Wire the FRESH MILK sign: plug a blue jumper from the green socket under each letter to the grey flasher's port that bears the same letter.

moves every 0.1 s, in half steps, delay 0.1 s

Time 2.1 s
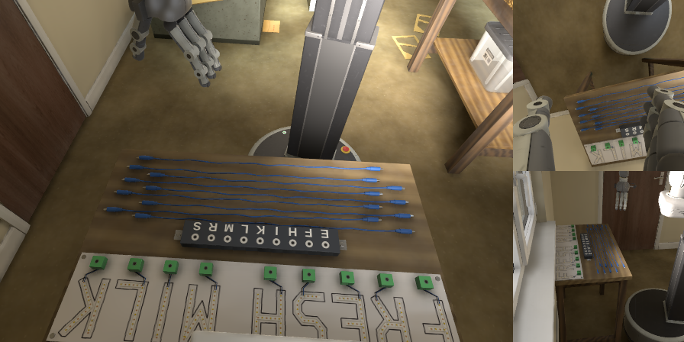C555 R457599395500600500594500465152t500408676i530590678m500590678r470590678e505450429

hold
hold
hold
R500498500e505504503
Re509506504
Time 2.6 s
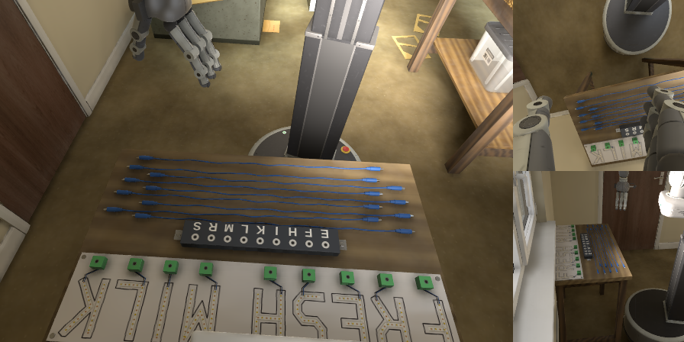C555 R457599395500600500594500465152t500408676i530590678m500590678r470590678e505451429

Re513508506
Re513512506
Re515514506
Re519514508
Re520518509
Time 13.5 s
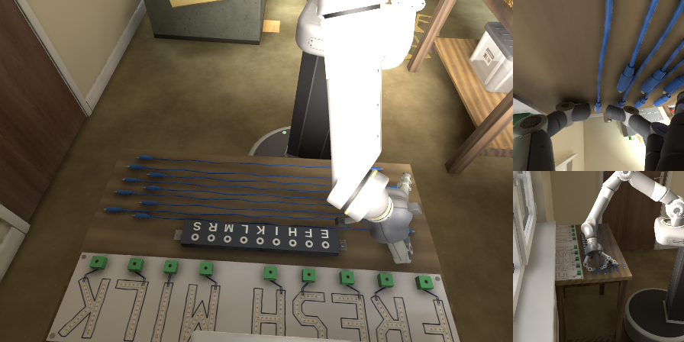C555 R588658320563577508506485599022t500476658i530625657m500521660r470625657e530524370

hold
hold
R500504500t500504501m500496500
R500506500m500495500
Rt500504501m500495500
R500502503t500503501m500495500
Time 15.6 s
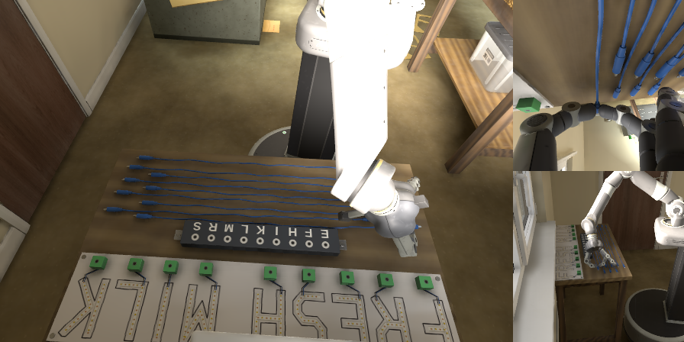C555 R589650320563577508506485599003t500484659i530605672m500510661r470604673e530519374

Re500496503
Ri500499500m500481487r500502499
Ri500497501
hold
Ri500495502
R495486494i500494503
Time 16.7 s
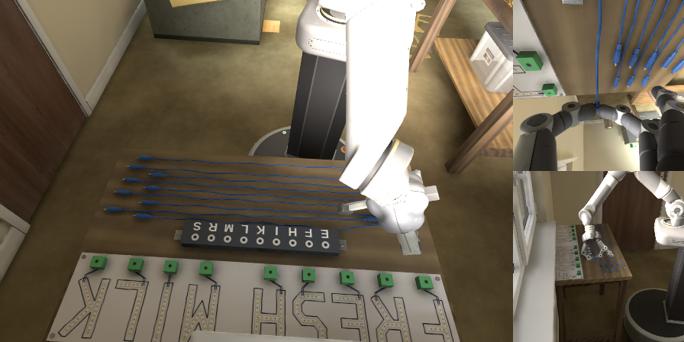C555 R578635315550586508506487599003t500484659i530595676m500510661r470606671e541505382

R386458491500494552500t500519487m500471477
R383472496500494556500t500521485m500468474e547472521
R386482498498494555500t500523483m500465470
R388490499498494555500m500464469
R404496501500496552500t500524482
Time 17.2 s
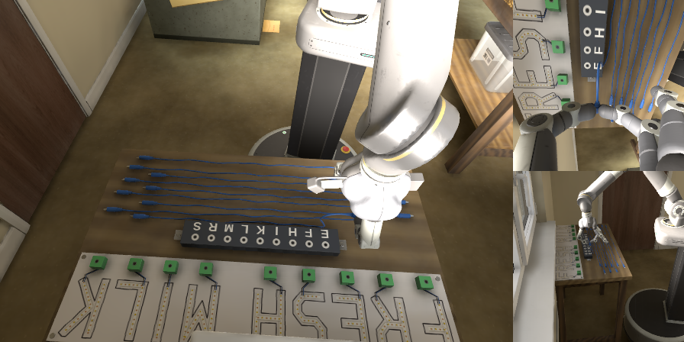C555 R546627314504600508506492599002t500484659i530595676m500510661r470606671e553498387

R431502500500498542500
R447506499499498533500
R450506502500498532500e551510487
R454508502500498532500e578518484
R463512501499498529500e594528481
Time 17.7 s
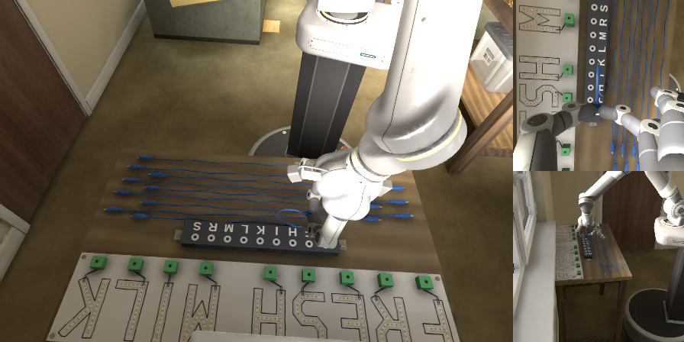C555 R528627314472596507506494600002t500484659i530595676m500510661r470606671e562499385

R464512499499498529500e600536480
R460510498498498530500e598544479
R460514498499498533500e609562477
R462520498499500536500e622588473
R463524496499500536500e622608476
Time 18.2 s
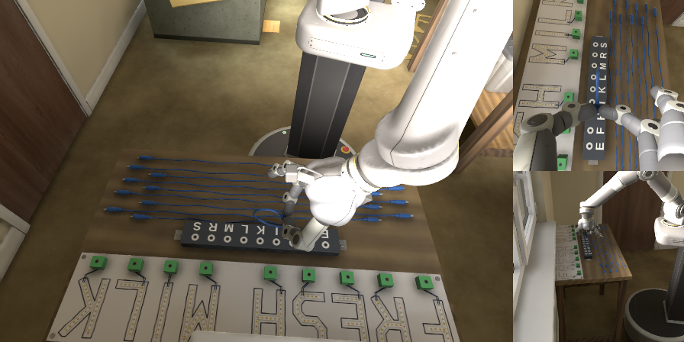C555 R516630314447585506506497600002t500484659i530595676m500510661r470606671e588510379

R466526496499498536500e613620482
R473528496499498533500e600628487
R479530495497500532500e585632494
R485538494500500524500e558620494
R489546495501498513500e529588494
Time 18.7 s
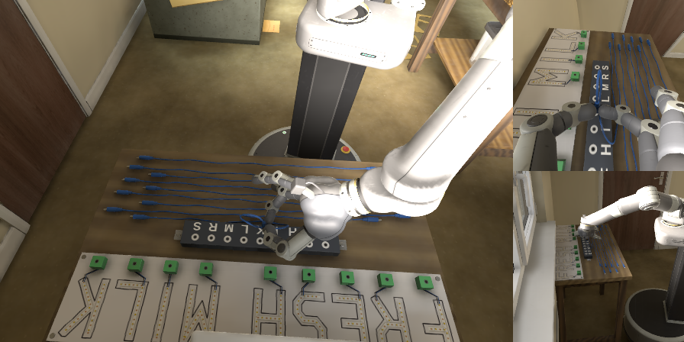C555 R507638313422562505507500600002t500484659i530595676m500510661r470606671e618548374

R494536498t500521485i500498501m500468474
R499516502499500502500t500518487i500492503m500472479r500497501
Rt500515490i500493503m500477484r500498501
Rt500512492i500497501m500481487
Ri500502499r500505497
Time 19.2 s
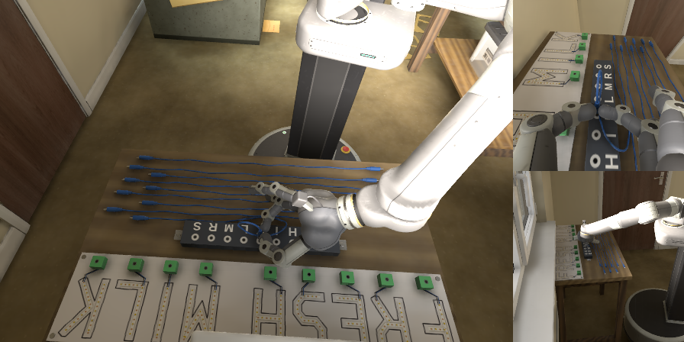C555 R506644312420559505506500600002t500484659i530589678m500510661r470600675e620555373

R497500508i500504499
R496500519497500500500i500504499r500507496e513504509
R497504518e518514510
R499508509497500500500e513516506
R500510500e506518502
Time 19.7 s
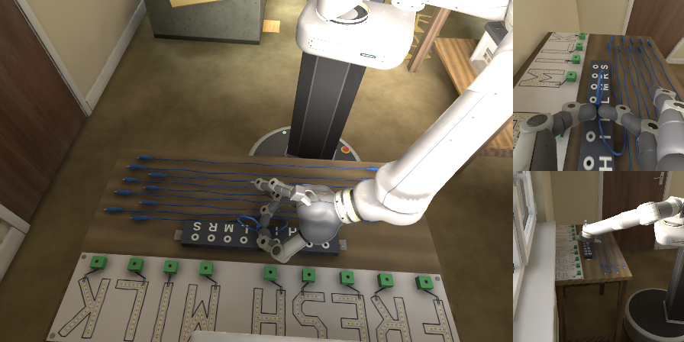C555 R506644315420559504506501600002t500484659i530593677m500510661r470606672e622556375

R500510500e506518502
R500508500e506516502
Ri500501499e504516501
hold
hold
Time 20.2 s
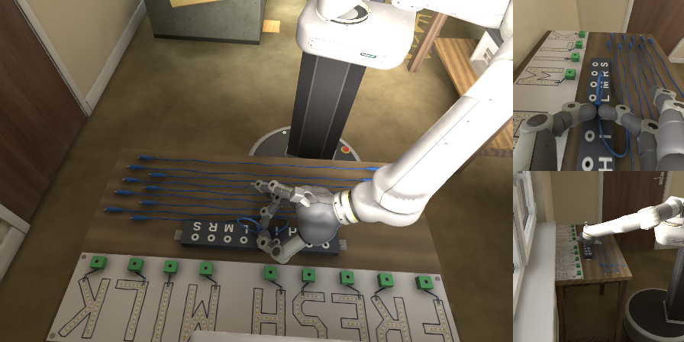C555 R506646315420559504506502600002t500484659i530593677m500510661r470607671e623560375

hold
R501500496
R501500491e501518498
R502500490e504522501
R504500491e503518500
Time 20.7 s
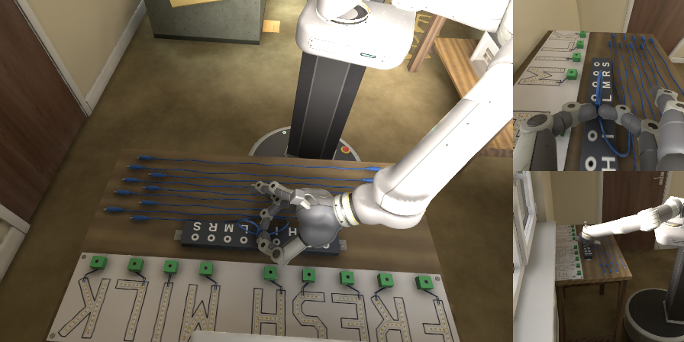C555 R506646313420559504506502600002t500484659i530594676m500510661r470607671e624563375

R502500490e503514502
R502500490e503512502
R501500491e503514502
R502498490e503516500
R502500490e502518501
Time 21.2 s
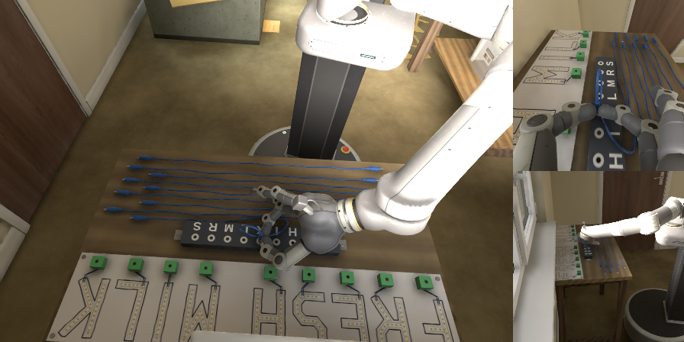C555 R507646311420559504506502600002t500484659i530594676m500510661r470607671e624568375

R502500490e502514501
R501502496t500513491m500479486e503518502
Rt500512492m500481488e503512502
R499502509
R495500514e508510506
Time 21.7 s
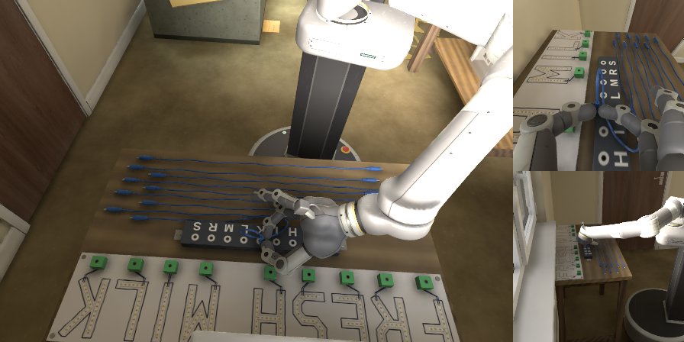C555 R507646310420559504506502600002t500484659i530594676m500510662r470607671e625571376

R495500514e510514507
R498500510
R498498506
hold
hold
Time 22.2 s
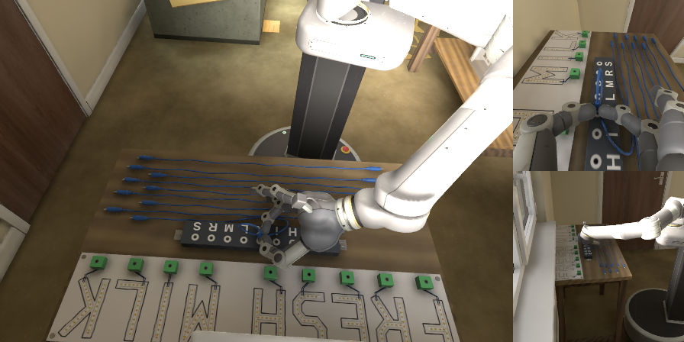C555 R506646312420559504506502600002t500484659i530594676m500510662r470607671e627573377

hold
R502502501502500501500
R502504501503500502500
hold
R500500500
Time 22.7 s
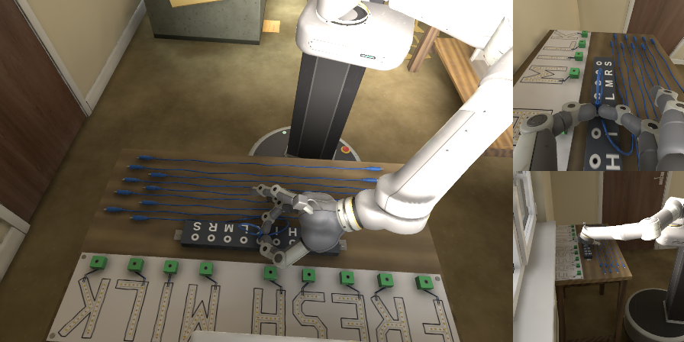C555 R507647312419558505506501600002t500484659i530594676m500510662r470607671e627574377

R500500500
R500504500
R500506500
R500506500
R500506500t500513491m500479486
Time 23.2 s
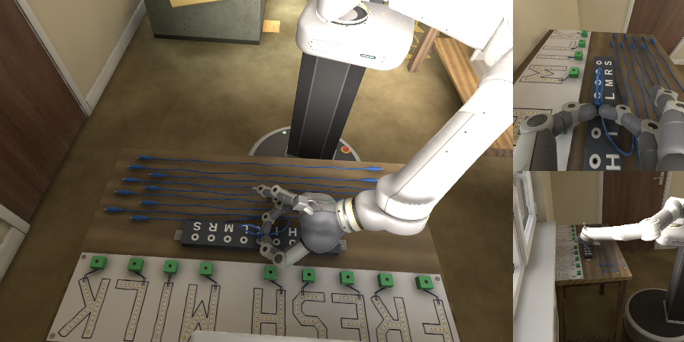C555 R507647312419558505506501600003t500484659i530594676m500510662r470607671e627574377

R500506500t500516490m500476483
R500506500t500518488m500473480
R500506500t500520486m500470476
R500508500t500522484m500467473
Rt500524482m500464469
R500508500
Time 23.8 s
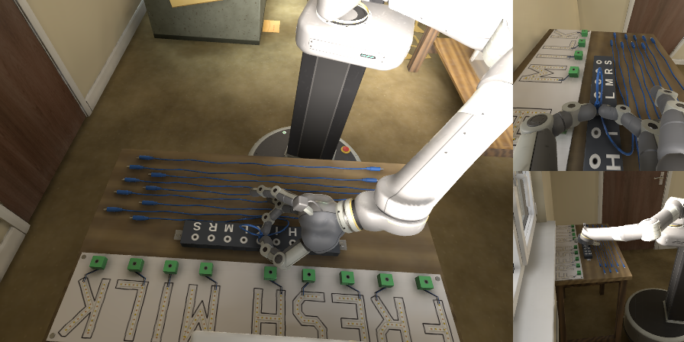C555 R507648312419558504506501600003t500484659i530594676m500510662r470607671e627575377

R500510500
R500510500501500498500
hold
hold
R500506500
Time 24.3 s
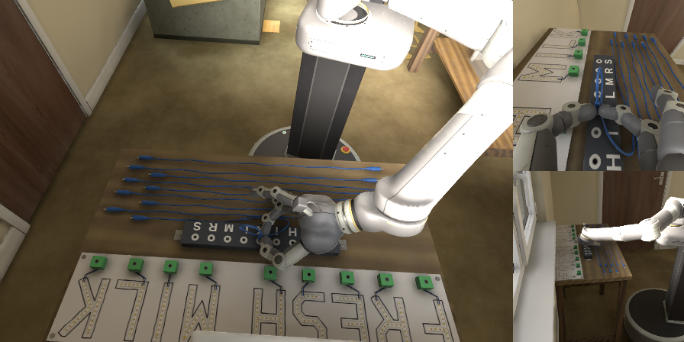C555 R507649312419558505506501600003t500484659i530594676m500510662r470607671e626575377

Rt500519487m500471478
R500504500t500507496m500489494
R500502500t500499500m500501500
Rt500498500m500502500
R498500499t500496500m500504500
R496494499t500495500m500505500
R494490501i500514493m500507499r500508494
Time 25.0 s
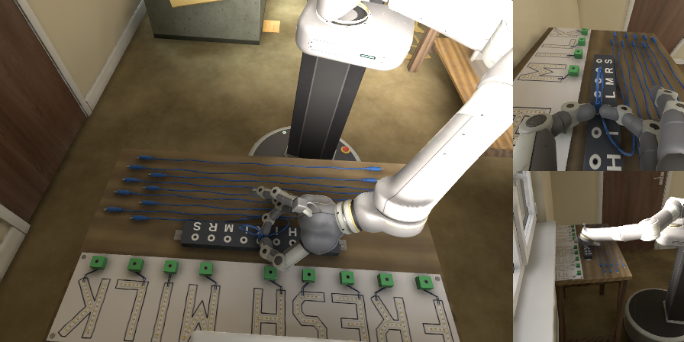C555 R506648312419559505506500600009t500481659i530594676m500513662r470607671e626575377

R490494500t500499499i500517491m500505499
R486498500i500521488m500503499r500509494
R488500499i500518488r500510492
Ri500513490r500509492
Ri500508493r500505496
